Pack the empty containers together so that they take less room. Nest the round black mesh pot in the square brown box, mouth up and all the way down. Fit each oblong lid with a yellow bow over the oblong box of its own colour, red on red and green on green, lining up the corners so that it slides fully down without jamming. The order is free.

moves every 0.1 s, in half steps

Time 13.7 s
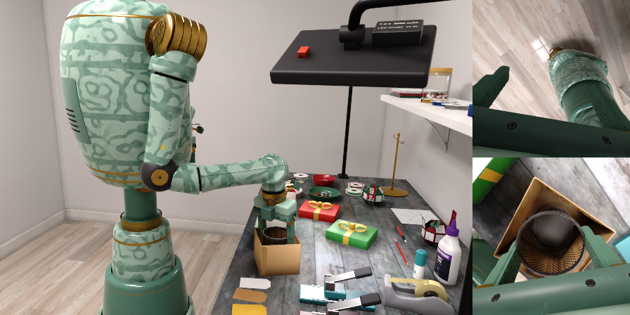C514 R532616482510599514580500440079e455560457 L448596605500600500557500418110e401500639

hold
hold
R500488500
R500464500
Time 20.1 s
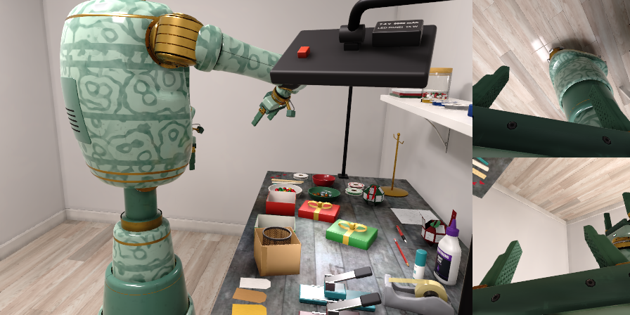C514 R526548598460577551436516425087e537498499 L448596605500600500557500418110e401499639

R540476447462470451500e496400528
R549470446463476456500e491412524
R554464445466480461500e488418519
R555458447467486463500e485424514
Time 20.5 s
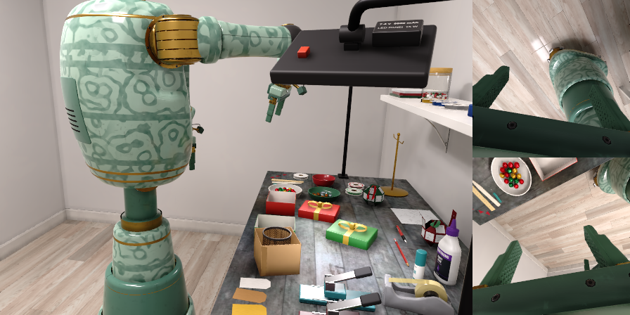C514 R537543587483596524458515411087e536479504 L448596605500600500557500418110e401499639

R553454449470492468500e484432512
R549452452473494471500e483438508
R544454457476496476500e483448510
R538456463479498479500e483456508
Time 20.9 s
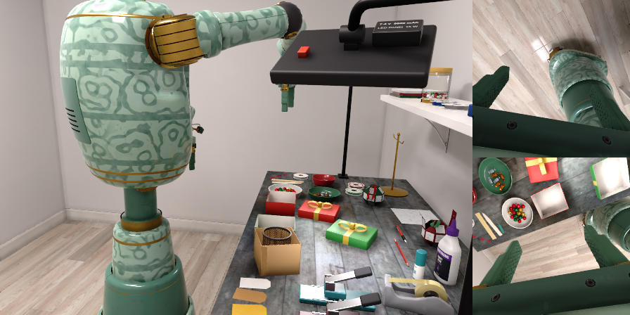C514 R549533577505600505465506406087e533465505 L448596605500600500557500418110e401499639

R530462469484500483500e486462504
R522468473487502488500
R514476479490502491500
R510484488493502494500
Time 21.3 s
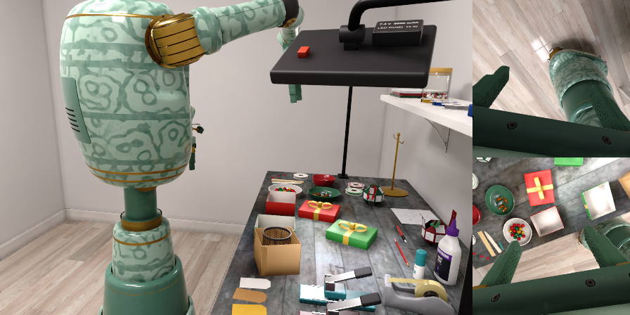C514 R555526572515599495465501406087e531459505 L448596605500600500557500418110e401499639

R504494495
hold
hold
hold
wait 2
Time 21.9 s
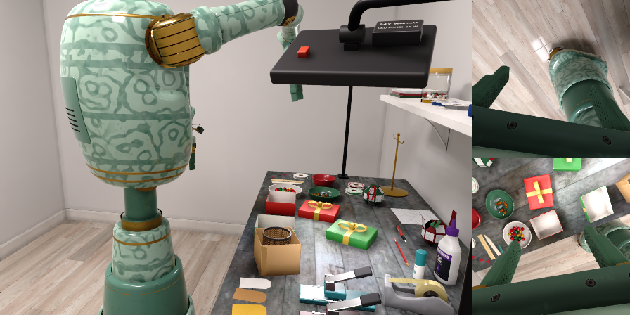C514 R556525571516599494465500406087e530458505 L448596605500600500557500418110e401499639

R496500499
hold
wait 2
R500502500 L500502500
R500508500e500508500 L500508500e494518500
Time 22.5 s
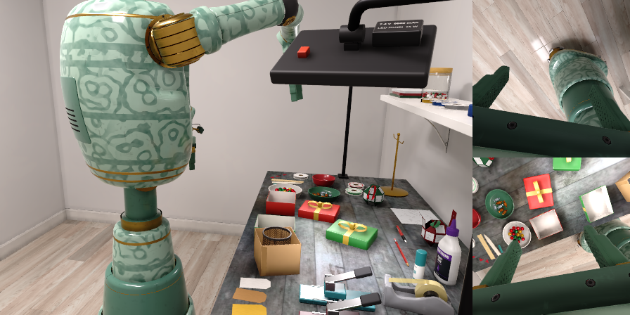C514 R556525571516599494465500406087e530458505 L448597605500600500557500418110e401499639

R500518500e502518501 L501518498e490532499
R500526500e504528499 L498526499e488540499
R500534500e506534500 L500534500e490546499
R501544498e506540500 L498542499e492554500
